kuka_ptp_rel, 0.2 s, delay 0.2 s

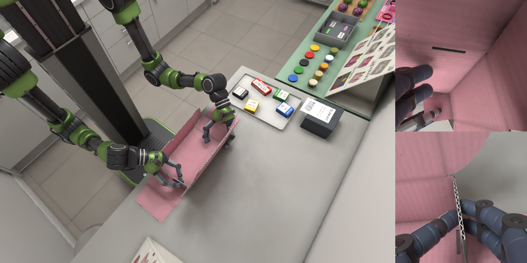R joints -7 -8 120 44 -58 66, 587 -101 55, 87 5 -49, 5 -100 0, 0, tips 0 -8 144, 12 5 146, -12 5 146. L joints 5 5 110 30 -63 -156, 589 120 35, 20 -69 -70, 97 23 5, 59, tips 0 39 146, 12 -38 147, -12 -38 147. Torso joints 556. Base. Camera 850 -193 844, -38 33 -87, 76 64 -9

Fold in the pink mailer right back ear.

R: PTP_REL {A1 -0.03, A2 0.08, A3 -0.08, A4 -0.04, A5 0.00, A6 0.04}
L: PTP_REL {A1 0.06, A2 -0.44, A3 -1.11, A4 0.96, A5 1.71, A6 -1.51}
L: GRIP(59.7)
